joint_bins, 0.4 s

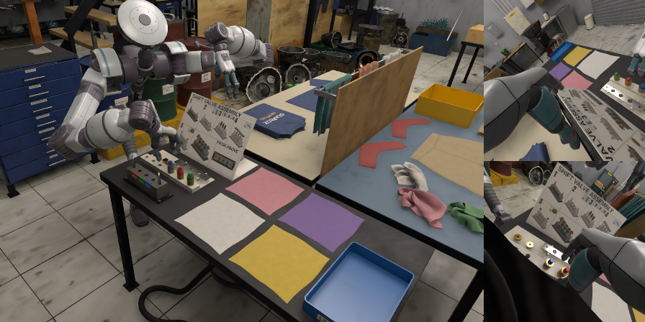R joints 99 36 -42 93 101 -101 -53, 729 -141 147, 0 0 -100, -29 96 0, 50, tips 21 23 153, 30 93 155, 6 93 154. L joints 138 57 -68 125 79 -98 64, 637 193 344, 0 0 -100, -100 0 0, 119, tips 22 14 152, 30 -130 154, 6 -130 154. Torso joints 287. Base. Camera 1962 -605 941, -69 48 -53, 54 84 5

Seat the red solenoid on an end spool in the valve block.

125 116 118 118 117 139 123 107 128 128 128 128 128 128 128 128 128 128 128 128 128 128 128 128 255 128 128 128 128 128 128 128 128 128 128 128 128 128
